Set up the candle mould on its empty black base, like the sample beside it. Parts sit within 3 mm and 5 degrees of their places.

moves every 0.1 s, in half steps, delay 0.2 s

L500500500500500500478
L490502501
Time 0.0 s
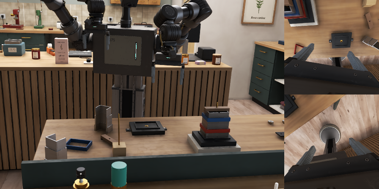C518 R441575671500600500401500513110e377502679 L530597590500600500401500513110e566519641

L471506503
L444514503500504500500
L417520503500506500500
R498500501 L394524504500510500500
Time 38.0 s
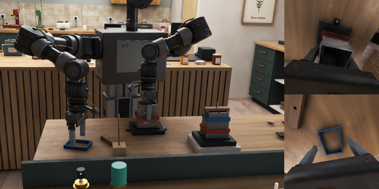C518 R439652550500600500482500402098e389554570 L510641599499600500483500599075e563541612

R499508503 L501502502
R500504500
hold
hold
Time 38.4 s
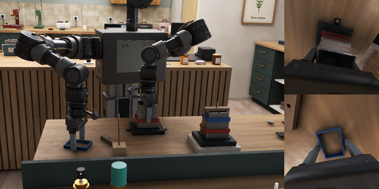C518 R439656550500600500482500402077e389558570 L510643599499600500483500599075e562543612

R501498502500500500484 L500500500500500500512
hold
hold
hold
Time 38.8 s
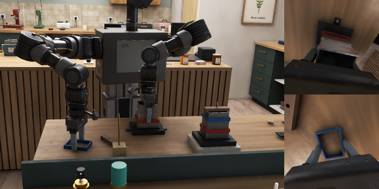C518 R439656550500600500482500402069e389559570 L510643599499600500483500599075e562543612

hold
hold
R500480500500500500490 L501480502
R503458501 L500460500
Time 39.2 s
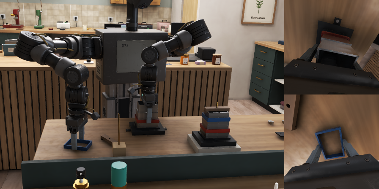C518 R439656550500600500482500402069e389558570 L510643599499600500483500599087e562543612

R516432510 L500432500
R531414524501496502500 L501412502
R556408539503490501500e535440499 L501406502
R577412551505488503500e561428495 L505410503500500500523
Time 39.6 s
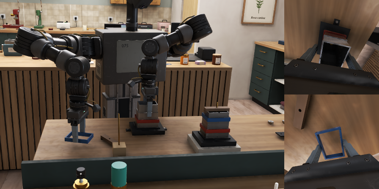C518 R441646551500600500482500402069e388554571 L510633599499600500483500599087e563538614

R593426561507486502500e582422495 L523426507
R603436566507484502500e593430496 L548440512
R606446571507482502500e601444495 L579454519e570462543
R609452575505482503500e606454498 L605460526e592466553
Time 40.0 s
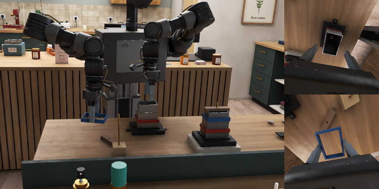C518 R457629563499600503492503400069e399540571 L513616600500600500483500599095e566525620

R609454573505484503500e608460504 L619466532e605476561
R611456574507484502500e612464511 L626470534e608484569
R608458571507484502500e612468517 L623472533
R604464570505484503500e610472524 L618472530
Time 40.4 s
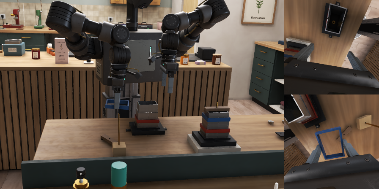C518 R479619578496600506504506400069e421529571 L535607606499600500483500599110e585518631

R596474564505486503500e603480526 L607476527
R585486557503490501500 L591480524
R566502544502494499500 L569484518
R548518533 L548488512e523490539
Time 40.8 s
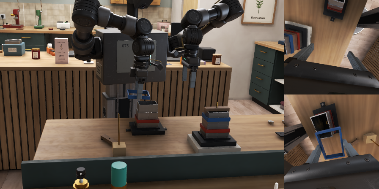C518 R501612592492599509514510402069e445523576 L559602612499600500483500599110e605517648

R527524519 L530492507e507482529
R513524507 L518494503e500484521
R503522501 L509496501
R500518500
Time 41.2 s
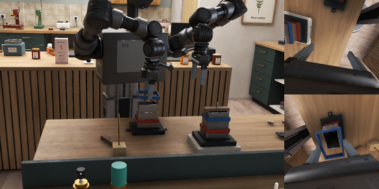C518 R510615598492599509516511402069e457525578 L568600615499600500483500599110e612515657

R500510500
R500506500
hold
R500502500
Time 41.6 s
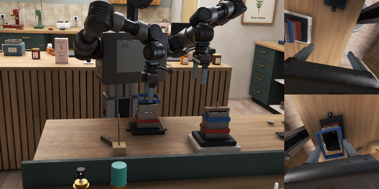C518 R510619599493599509516511402069e459528577 L569600615499600500483500599110e612514658

hold
hold
hold
R499504503
R497508503
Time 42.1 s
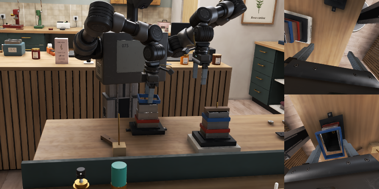C518 R511619598493599509516511402069e459528577 L569600615499600500483500599110e612514658

R497510503
R498510501
R497506499501500497500
R496504499501500496500
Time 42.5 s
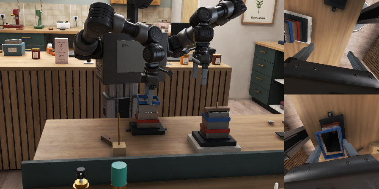C518 R510621599493599510516511402069e459529576 L569600615499600500483500599110e612514658

R494502502502500493500
R497504505500500492500
R499506504489500491500
R501508502479500494500
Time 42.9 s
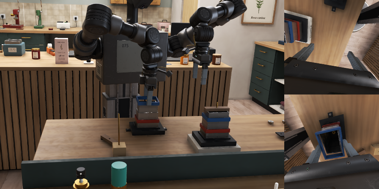C518 R509622599496599510516511402069e457530575 L569600615499600500483500599110e612514658

R501506502485500498500
R501502502494500500500
hold
hold
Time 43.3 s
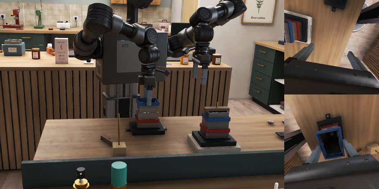C518 R510623599500600500516500401069e458530575 L569600615499600500483500599110e612514658

R498514501
R500530500 L501500502
R502534499
R502530499e511516496
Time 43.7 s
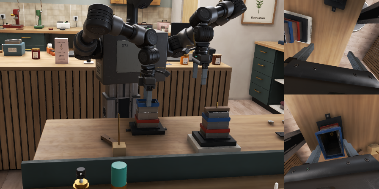C518 R509626599500600500516500401069e458530575 L569599615500600500483500599110e612514658

R500520500
R498512501500500500512
R498504501
R500502500
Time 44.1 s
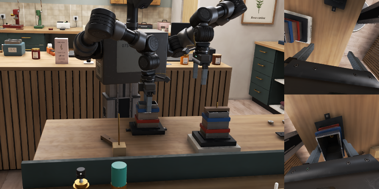C518 R510631599500600500517500401069e460535574 L569600615499600500483500599110e612514658

hold
hold
hold
R500480500
R500458500
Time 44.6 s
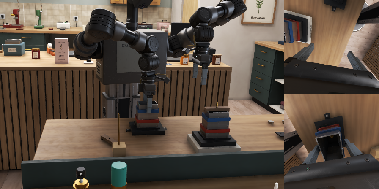C518 R510632599500600500517500401081e461535574 L569600615499600500483500599110e612514658

R498438501
R495432497
R483444485500506500500
R465466469500516500471
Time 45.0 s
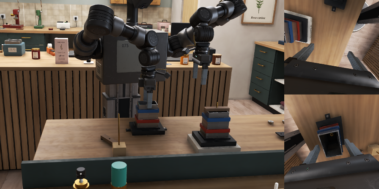C518 R510624599500600500517500401081e458530575 L569600615499600500483500599110e612514658

R446488448500532500500e433492487
R430504432500550500500
R417516421500566500500
R408524414500576500500
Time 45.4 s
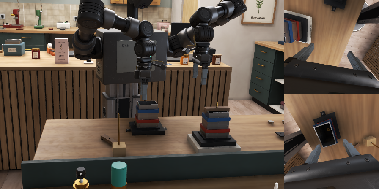C518 R503616593500600500504500400065e447525575 L569600615499600500483500599110e612514658

R407526412500580500500
R416526419500572500500e415528489
R427530433501560502500
R438534444499548503500
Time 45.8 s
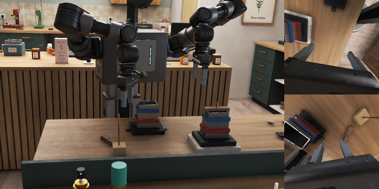C518 R483621573501600500448501415052e422532569 L569600615499600500483500599110e612514658

R458544459498530501500
R472556471498516501500
R488564487
R497568497
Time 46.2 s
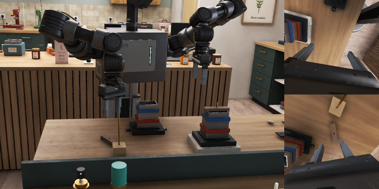C518 R472628563500600500425500434052e414538568 L569600615499600500483500599110e612514658

R501552502e512530490
R501536502
R500518500
R500508500
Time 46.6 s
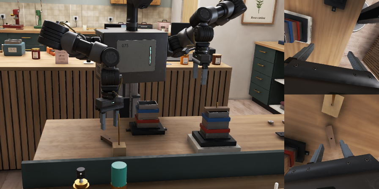C518 R470641561499600500424500435052e415547565 L569600615499600500483500599110e612514658

R500504500
hold
hold
hold
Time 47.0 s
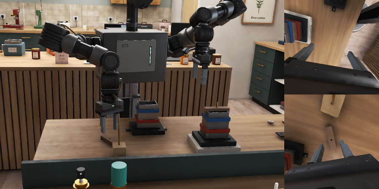C518 R470644561500600500424500435052e415548564 L569600615499600500483500599110e612515658

R500512500
R502526499
R502538499
R500540500
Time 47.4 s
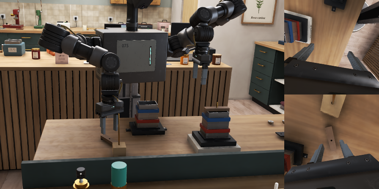C518 R470646561500600500424499435052e415549564 L569600615499600500483500599110e612515658

R500532500
R500520500499502498480
R500512500
R498508501500500500500
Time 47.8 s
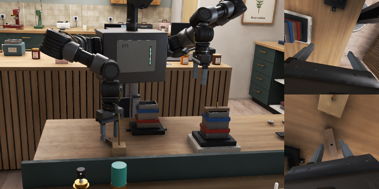C518 R470653561500600500424500435052e417554563 L569600615499600500483500599110e612515658

R500504500
hold
hold
R500500500500500500484
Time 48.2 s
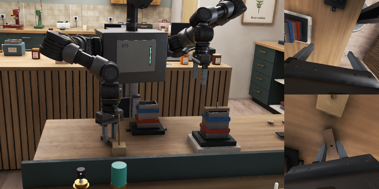C518 R470654561500600500424500435032e417556562 L569600615499600500483500599110e612515658

hold
hold
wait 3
R500482500500500500490
R500458500e496466508
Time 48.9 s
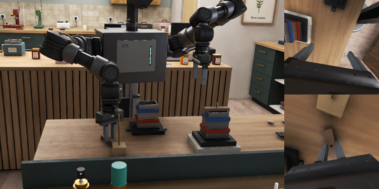C518 R470654561500600500424500435024e417556562 L569600615499600500483500599110e612515658

R500428500e492446513
R499408503e489436518
R501402504e488434521
R504406505500498500500
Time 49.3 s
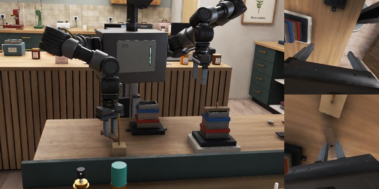C518 R470646560500600500424500436023e416550564 L569600615499600500483500599110e612515658

R515420514501490502500
R530432528501478502500
R553446548501458502500
R571458566502442499500e563458514
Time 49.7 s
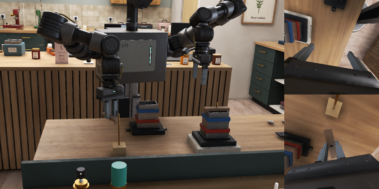C518 R471627562500600500425500433023e414537568 L569600615500600500483500599110e612514658

R581470577502430499500
R585476582500426500500
R579484578500432500500
R575488571502438499500
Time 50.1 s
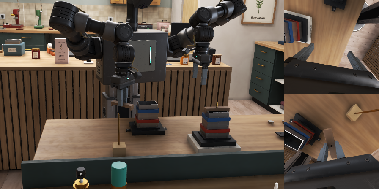C518 R485617575500600500457500410023e427528571 L569600615500600500483500599110e612515658

R563492560502450499500e569484518
R554494552500458500500e561484521
R545498544499472498500e554490519
R539502538502484499500
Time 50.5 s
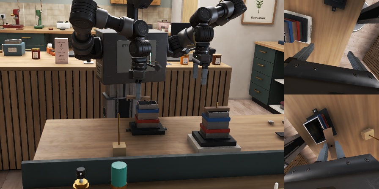C518 R500615590499600500501500400023e444524575 L569600615499600500483500599110e612514658

R530506528502492499500
R518512517
R506514506
R501514502
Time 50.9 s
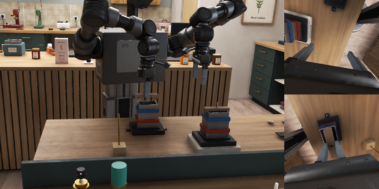C518 R509615598500600500516500401023e454523578 L569600615499600500483500599110e612514658

R500510500
R500506500
R500504500
hold
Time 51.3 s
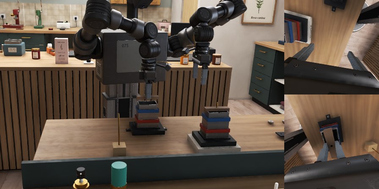C518 R510618599500600500516501401023e456525577 L569600615499600500483500599110e612514658

hold
hold
R498504501
R500508500
R500512500
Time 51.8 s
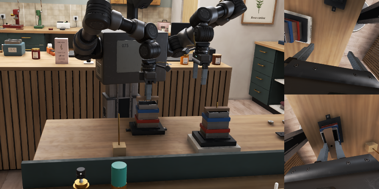C518 R510618599500600500516500401023e456526577 L569600615499600500483500599110e612514658

R500514500
R500514500
R500514500
hold
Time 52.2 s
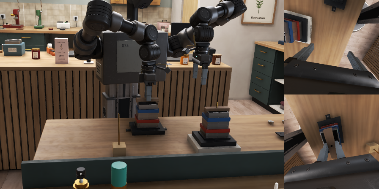C518 R510621599500600500516501401023e457527577 L569600615499600500483500599110e612514658

hold
hold
R500500500497500499511
hold
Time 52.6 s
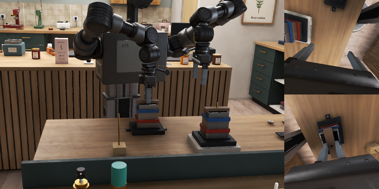C518 R510622599500600500516501401023e458529576 L569600615499600500483500599110e612514658

R500500500500500500500
hold
R500496500
R498482501
